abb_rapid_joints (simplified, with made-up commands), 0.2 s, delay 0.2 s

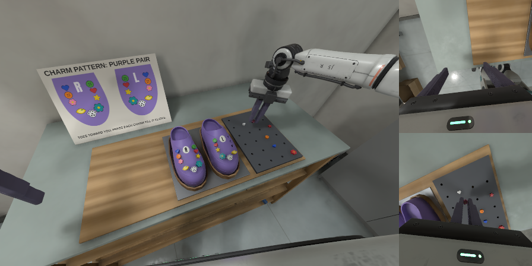R joints 94 43 -104 73 -82 76 46, 571 -296 898, 5 8 -100, -30 -95 -9, 14. L joints 107 94 -85 135 -75 106 -124, 271 368 1022, 0 0 -100, 22 -98 0, 110. Torso joints 369. Base. Head -7 49. Camera 147 -10 1334, 65 -8 -76, -12 -99 0
T_ROB_R: MoveAbsJ [93.8,43.4,-103.7,72.9,-81.5,75.5,46.0], v10, fine, tool0;
T_ROB_R: g_MoveTo 13.6;
T_ROB_L: MoveAbsJ [106.9,93.8,-85.5,135.1,-75.2,105.7,-123.8], v10, fine, tool0;
T_ROB_L: g_MoveTo 109.8;
Set_torso [368.7];
Set_base [0.0,0.0,0.0];
Set_head [-7.0,49.2];

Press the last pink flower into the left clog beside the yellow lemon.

T_ROB_R: MoveAbsJ [98.7,57.0,-102.8,100.8,-80.6,69.2,60.6], v600, fine, tool0;
T_ROB_R: g_MoveTo 12.3;
T_ROB_L: MoveAbsJ [106.9,93.8,-85.4,135.2,-75.2,105.7,-123.8], v10, fine, tool0;
